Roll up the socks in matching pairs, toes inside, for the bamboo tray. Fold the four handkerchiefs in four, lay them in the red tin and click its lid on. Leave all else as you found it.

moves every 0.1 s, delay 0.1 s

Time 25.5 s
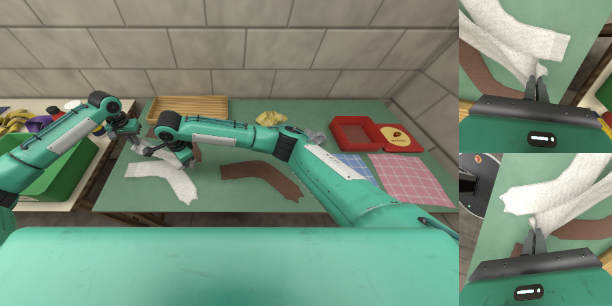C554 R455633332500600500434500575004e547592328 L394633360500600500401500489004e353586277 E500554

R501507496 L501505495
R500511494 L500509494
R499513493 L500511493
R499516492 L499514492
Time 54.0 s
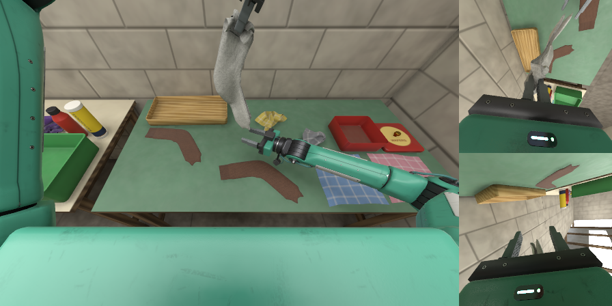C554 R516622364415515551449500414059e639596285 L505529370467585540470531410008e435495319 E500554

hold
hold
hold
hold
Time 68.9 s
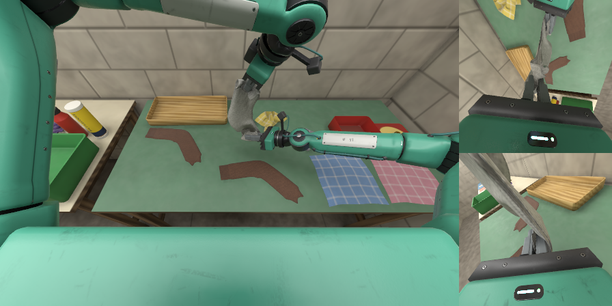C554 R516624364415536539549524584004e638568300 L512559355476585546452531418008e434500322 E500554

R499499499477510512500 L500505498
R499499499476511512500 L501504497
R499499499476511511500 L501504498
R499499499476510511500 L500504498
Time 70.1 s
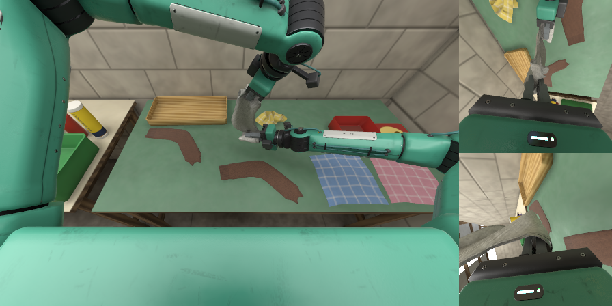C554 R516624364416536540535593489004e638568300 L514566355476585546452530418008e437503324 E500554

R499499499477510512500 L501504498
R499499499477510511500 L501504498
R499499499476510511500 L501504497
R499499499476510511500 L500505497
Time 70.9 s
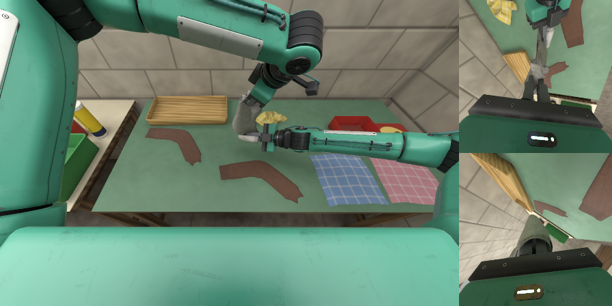C554 R516624364415536539493566425004e638568300 L516571354476585546452530418008e439505325 E500554

R499499499476510511500 L500504498
R499499499477510511500 L500504498
R498499499477510511500 L500505498
R499499499476510511500 L500504498e502501500
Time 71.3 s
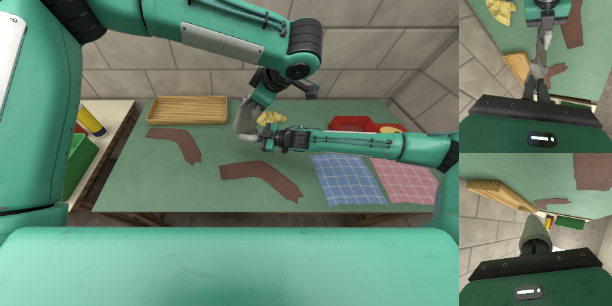C554 R516624364415536540472533410004e638568300 L517573353476585546452530418008e440506326 E500554

R499499499478510511500 L500504498
R499499498486506507500
R499499498
hold
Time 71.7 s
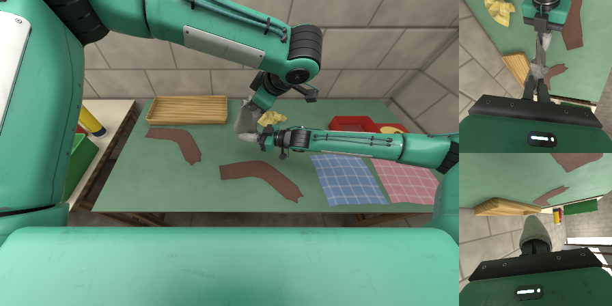C554 R516624364416536540458501409004e638569300 L517575353476585546452530418008e440506326 E500554

hold
hold
hold
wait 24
R499499499492504504500 L498502499500500498500
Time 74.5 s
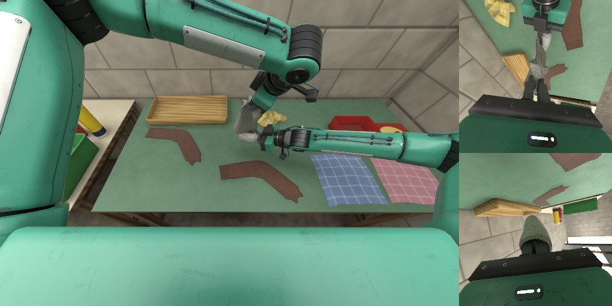C554 R516624364415536540458501409004e638568300 L517575353476585546452530418008e440506326 E500554

R499499499484507508500 L498504500499500496500
R499499499480508510500 L497506501498500496500
R499499499480508510500 L496505501498500496500
R499499499480509510500 L497505500498501496500
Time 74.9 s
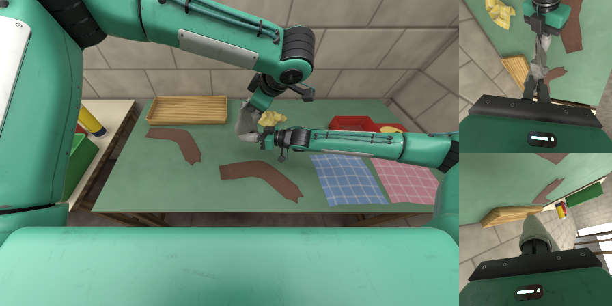C554 R516624364415536539451476416004e638568300 L516577354480587544453531417008e438508327 E500554

R499499499480509509500 L497505500498501496500
R499499498480508509500 L497506500498500496500
R498499498480508510500 L497506500498500496500
R498499499480509510500 L497505500498500496500
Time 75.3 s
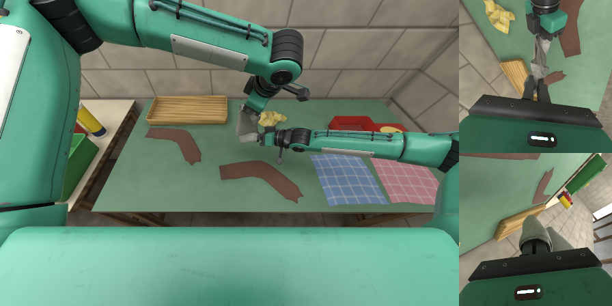C554 R516624364415536539447447434004e638568300 L516579354485590542455532417008e434511328 E500554

R499500499480509509500 L497505501498500496500
R499499499480508510500 L497505500498500496500
R499499499481508510500 L497505500498500496500
R498499499481508509500 L497505501498500496500
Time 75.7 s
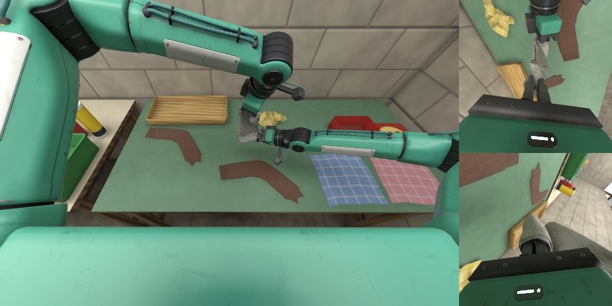C554 R517624364415536539449423461004e638568300 L515582355491591540456532416008e430514329 E500554

R498500498480509509500 L497505501498500496500
R498499498480509510500 L497505500498500496500
R499499497480508510500 L497505500498500496500
R498498498481508510500 L497505500498500496500
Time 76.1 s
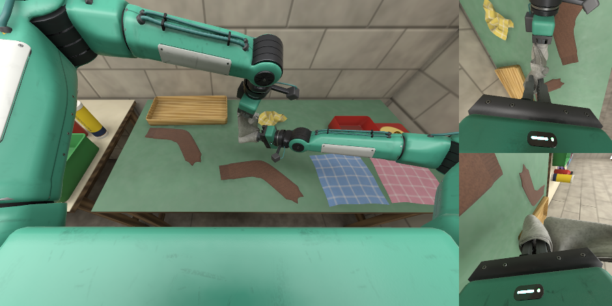C554 R517624364416536540456411488004e639569300 L514584356495593537458532415008e426517330 E500554

R498499499480508509500 L497505500498500496500
R498500498480509509500 L497506500498500496500
R498498498481509509500e497493505 L497505500498500496500e492506501
R498500497480508510500e496491507 L498505500498500496500e496503501
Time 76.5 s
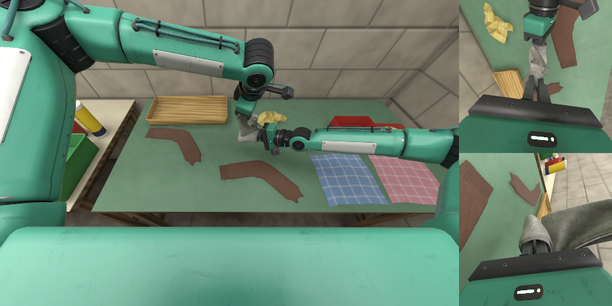C554 R517624364416536540471407523004e638565301 L513587356501594534460532414008e422520330 E500554

R497498498480508510500e495490507 L498504501498500496500e492507501
R497499498480508510500e496495505 L496505501498500496500
R498499498480509509500e497494505 L496505500498500496500
R498499498480509509500 L497505500498500496500
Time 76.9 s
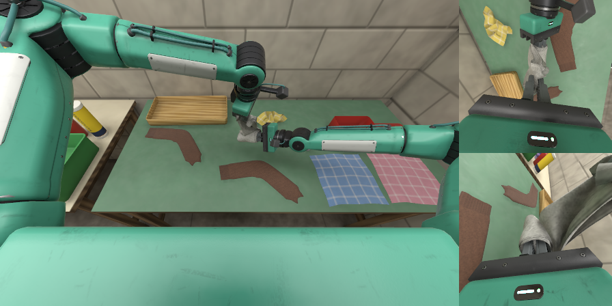C554 R517624364415536539486414549004e637562303 L513589357506595532462532413008e418523330 E500554

R498498498481508509500e498497502 L498505500498500496500
R498499498480508510500 L498505500498500496500
R498499498481508509500 L497505500498500496500
R498499498488505506500 L497502500499500497500
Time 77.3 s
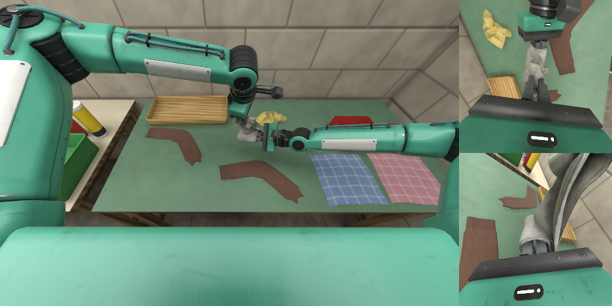C554 R517624364415536539507434575004e637561304 L512592358512595529463531412008e415526331 E500554

R498499498496502502500
hold
hold
hold
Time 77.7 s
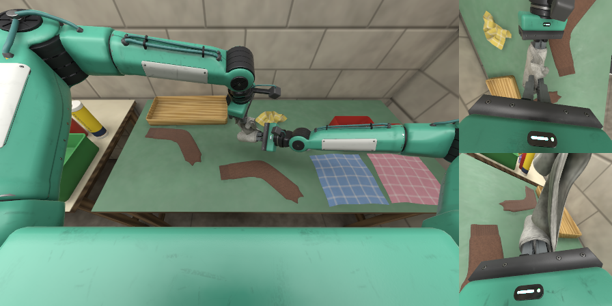C554 R517624364415536539511440579004e637561304 L512593358514595528464532412008e413527331 E500554

hold
L499499499
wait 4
R498499498493503503500e501511496 L499502498500500498500
R498499498486506507500 L499505498501500496500
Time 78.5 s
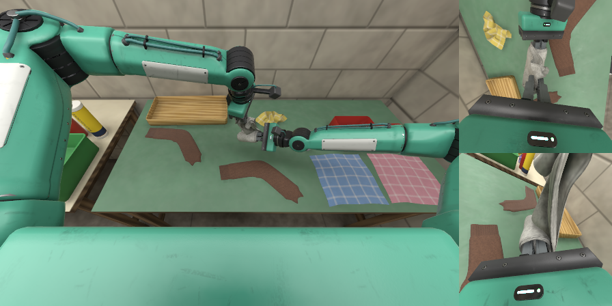C554 R517624364415536539511440579004e637561304 L512593358514595528464532412008e413527331 E500554

R499499498483508508500e501510497 L498507498501499495500
R497498498484507508500e501512495 L498506498500499495500
R497499498486506507500e504531487 L498505498500500495500
R498499498489505506500 L499504498500500496500
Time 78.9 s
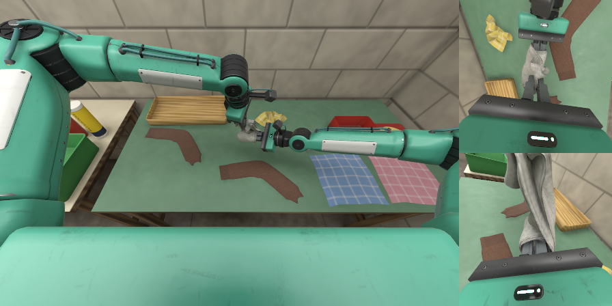C554 R517624364416536540526462589004e638566301 L512596358520593529467535412008e410531331 E500554

R500499498490504505500 L499503498501500497500
R498498498489505505500 L499504498501499497500
R498499498486506507500 L498505498500499495500
R497498498484507508500 L498505498500500495500
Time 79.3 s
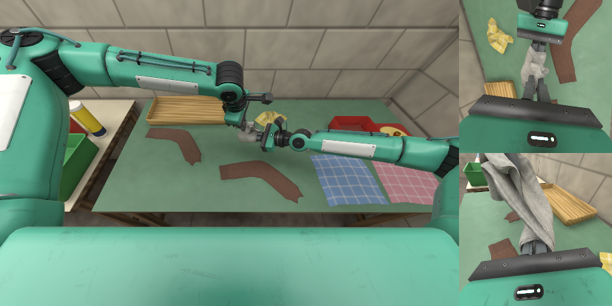C554 R517624364415536539534480592004e639571298 L512598357525592530469537412008e407533330 E500554

R498499498483507508500 L498506497501500495500
R498498499484507508500 L499506497501499495500
R499500498484507508500 L499506498500499495500
R499499498483507508500 L499506498500500494500
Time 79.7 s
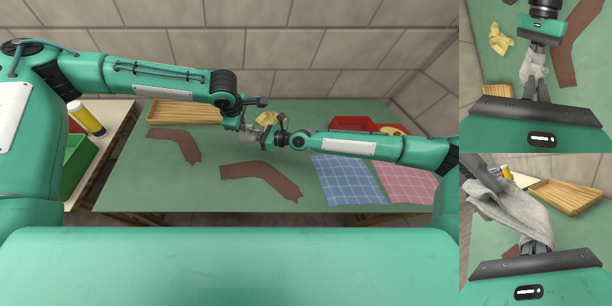C554 R517624364415536539545507589004e639571299 L512601357531590531473540413008e404537330 E500554

R499499498483507508500 L498506498501500494500
R498498499483507508500 L498506498501499495500
R498499499483508508500 L499506497501499495500
R499499499483508508500 L499506498500500495500e493509498
